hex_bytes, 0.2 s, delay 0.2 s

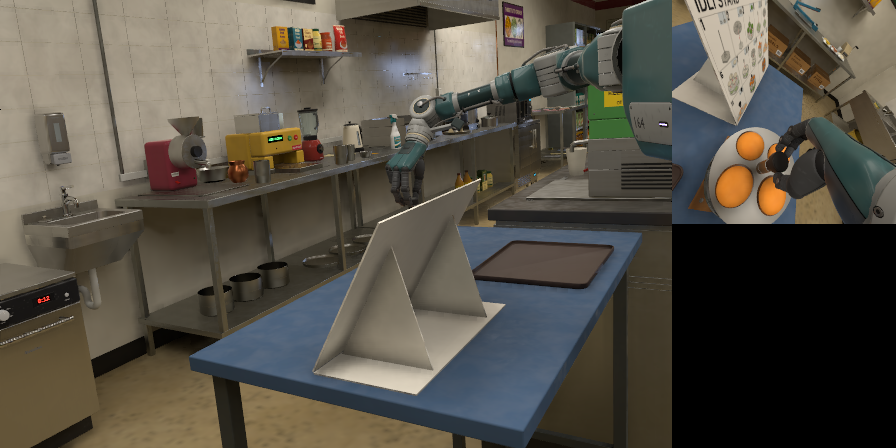R 159 242 1433, -1 100 2, -70 1 -72, 27, tips 10 25 124, 25 66 125, 7 67 125, -11 43 56, -22 42 51. Base. Camera 440, -2 20 98, 100 9 0

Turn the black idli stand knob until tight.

8E483069C80080080084A82C7AF8007F385E8008018578008037E88337F77F1826800800800
